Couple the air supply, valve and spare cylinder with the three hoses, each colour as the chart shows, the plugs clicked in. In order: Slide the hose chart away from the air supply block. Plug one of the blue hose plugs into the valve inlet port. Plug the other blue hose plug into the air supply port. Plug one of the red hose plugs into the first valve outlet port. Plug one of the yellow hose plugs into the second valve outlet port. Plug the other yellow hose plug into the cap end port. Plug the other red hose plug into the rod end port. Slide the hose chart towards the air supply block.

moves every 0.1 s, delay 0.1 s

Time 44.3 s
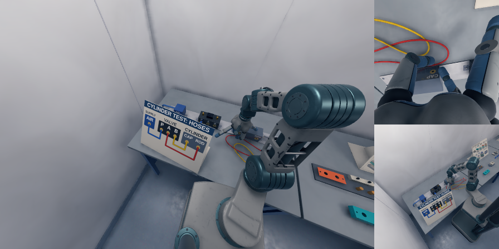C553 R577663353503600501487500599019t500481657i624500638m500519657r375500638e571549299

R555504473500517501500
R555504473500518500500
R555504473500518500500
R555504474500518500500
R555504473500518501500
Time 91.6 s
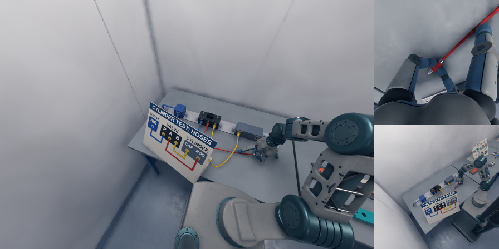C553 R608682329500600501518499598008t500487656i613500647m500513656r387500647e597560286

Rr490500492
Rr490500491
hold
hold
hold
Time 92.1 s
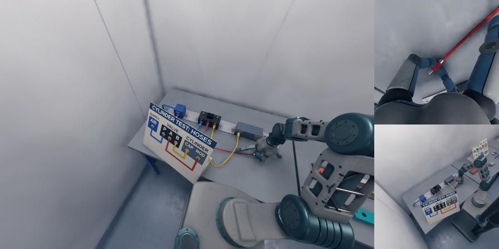C553 R608682329500600501518499598008t500487656i625500637m500513656r375500637e597560286

hold
R502487498498500500500
R506473496
R519466492499502500500
R534469485500504500500
R546479480500504500500
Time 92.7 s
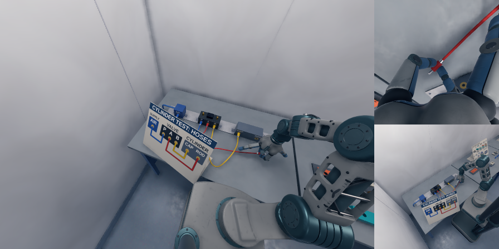C553 R612673327500600500519500598008t500487656i626500636m500513656r374500636e597556280

R552490478499504500500
R553498478499504500500
R552500479500504499500
R546500481500503499500
R536500486500500499500
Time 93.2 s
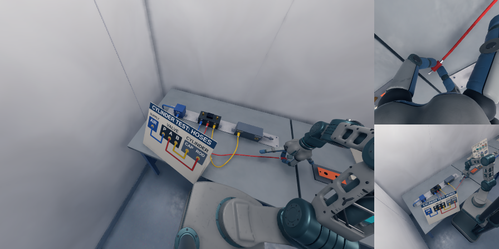C553 R637668316500600499526501597008t500487656i626500636m500513656r374500636e606556271

R515500497500491499500
R495498509500482498500
R476496520500473498500e487498504
R466495526500467498500e484499507
R462495527500465498500
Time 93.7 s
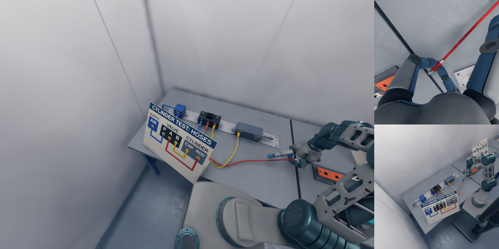C553 R642667316501600500503500600008t500487656i626500636m500513656r374500636e608557271

R460496528500465498500
R460497529500464498500
R460497528501464498500
R462499528501465499500
R465502527501466499500
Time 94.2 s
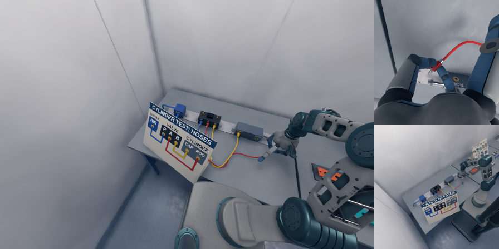C553 R622665331505600502441501581008t500487656i626500636m500513656r374500636e598555277

R472510525501471500500
R480516521501477500500
R488519515501485500500
R493517510501490500500
R497510504
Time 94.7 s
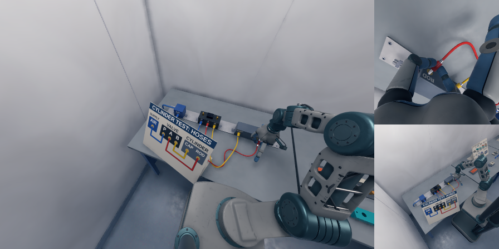C553 R609671343504600506411501545008t500487656i626500636m500513656r374500636e595558287

hold
R500500500
hold
hold
hold
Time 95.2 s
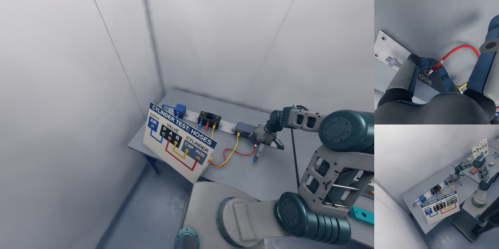C553 R608673345504600507409501541008t500487656i626500636m500513656r374500636e595559289

R502505503
R503509506
R503508507
R502503505r499500499
R501499504
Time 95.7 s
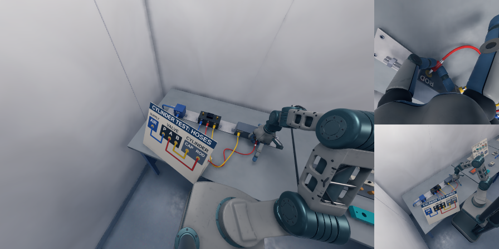C553 R609676347504600507409501541008t500487656i626500636m500513656r373500635e596561291

R501496504
R502495504
R503494506500499500500
R503495507
R503496508
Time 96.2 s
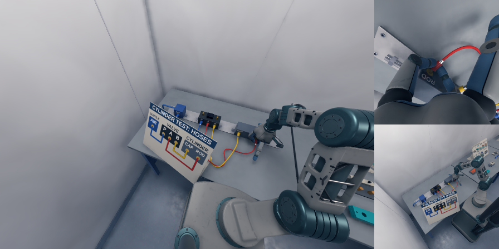C553 R609675348503600506409501541008t500487656i626500636m500514656r372500634e596561293

hold
R503497507
hold
hold
hold
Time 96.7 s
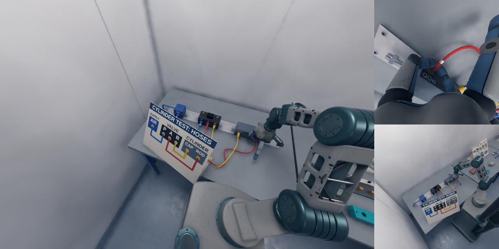C553 R610675349503600505409501540008t500487656i626500636m500514656r372500634e596561293

R502496505
R502495506
R503495507
R503496508
R503496508
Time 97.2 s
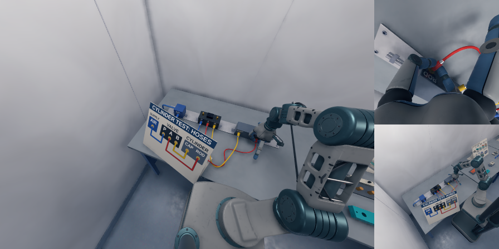C553 R610674349503600505409501540008t500487656i626500636m500514656r372500634e596561294

hold
hold
hold
R504498509
R504498511
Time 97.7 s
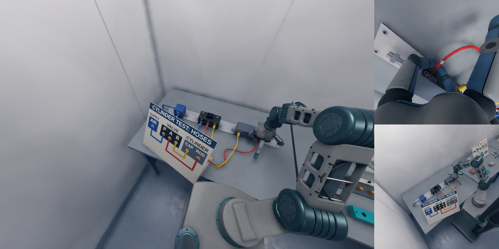C553 R610674350503600504408501540008t500487656i626500636m500513656r372500634e596562294

R505498512
R506498514503501499500
R506498515
R506498516
R506498516
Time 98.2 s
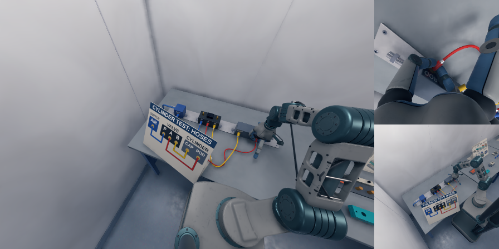C553 R611675351503600503409501541008t500487656i626500636m500513656r372500634e597562296

hold
R506498515
hold
hold
R503498508
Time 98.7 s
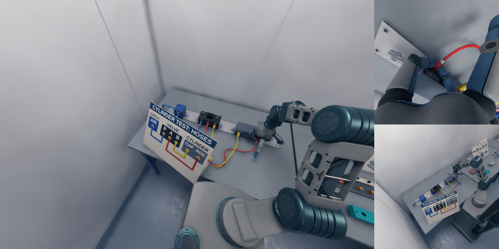C553 R611674352503600504409501541008t500487656i626500636m500513656r372500634e597562296

R501498504e499500493
R500499501
R500499499
R500499499
hold
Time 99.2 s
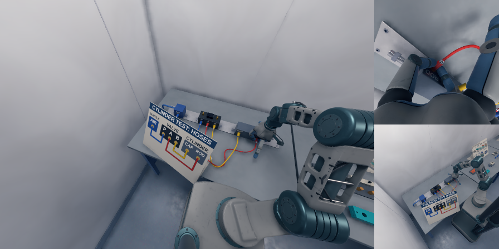C553 R611674350504600506409501541008t500487656i626500636m500513656r372500634e596562293

hold
Rt500513493m500478486
R500500500t500499500m500499500
Rt500498500m500502500
hold
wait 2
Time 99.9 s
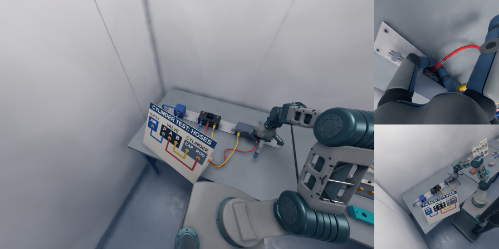C553 R611674350504600506409501541013t500484656i626500636m500516656r372500634e596562293

R500500500501499500500
R500500499503498499500
R500500499504498499500
R500500499503498499500m500499499
hold
hold
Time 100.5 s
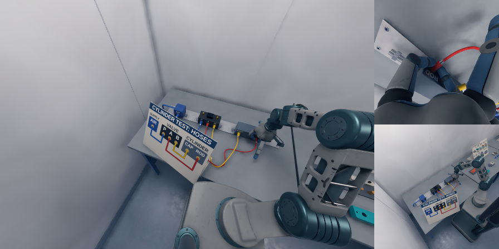C553 R611674350505599511408500538013t500484656i626500636m500516656r372500634e596561291

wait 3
Rm500498499
hold
R500501501
hold
R500500501
R500497501
R498487499501501500500m500498500
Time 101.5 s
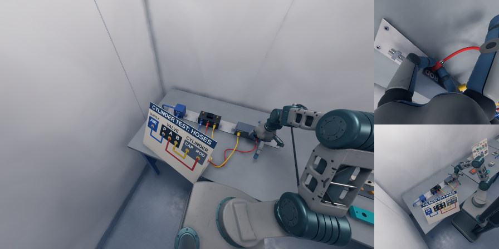C553 R611674350505599511408500538013t500484656i626500636m500516656r372500634e596561291

R494476496501503501500
R483469494500508501500t500499500m500501501r501500501
R471466493498514501500t500498501i499500501m500503501r502500502
R460462494498520501500t500497501m500504501r503500503
R454459493498523501500t500498501m500503501
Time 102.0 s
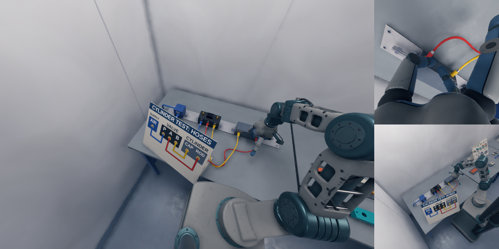C553 R602660348505599510414499552014t500483656i625500636m500516656r373500636e592555283

R453458493498524501500i499500501m500502501r502500502
R453458494498524501500
R452458494498524502500
R452458494498524502500t500499500
R452458494498524502500
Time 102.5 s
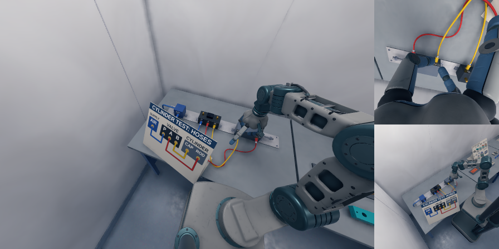C553 R578638345507600506445499583018t500481657i624500638m500519657r376500638e584549274

R452459493498524502500
R451460491498523502500
R449462489499522502500
R447468486499519501500
R445474481499517501500
